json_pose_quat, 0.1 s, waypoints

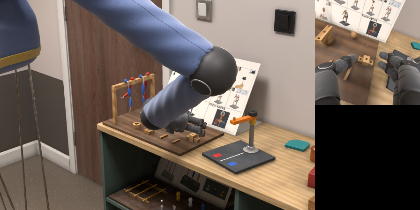R 696 -334 67, 82 -2 -57, 9 -98 17, 63, tips 0 -44 176, 15 42 178, -15 42 178. Base. Camera -769 -1289 825, 75 56 -35, 60 -80 -1
{"arm": {"position": [0.696, -0.334, 0.067], "rotation": [0.054, 0.882, 0.080, 0.461], "gripper": 0.063, "thumb": [0.000, -0.044, 0.176], "index": [0.015, 0.042, 0.178], "middle": [-0.015, 0.042, 0.178]}, "base": [0.000, 0.000, 0.000]}

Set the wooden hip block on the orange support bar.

{"arm": {"position": [0.709, -0.331, 0.041], "rotation": [0.067, 0.881, 0.057, 0.466], "gripper": 0.064, "thumb": [0.000, -0.044, 0.177], "index": [0.015, 0.041, 0.178], "middle": [-0.015, 0.041, 0.178]}}
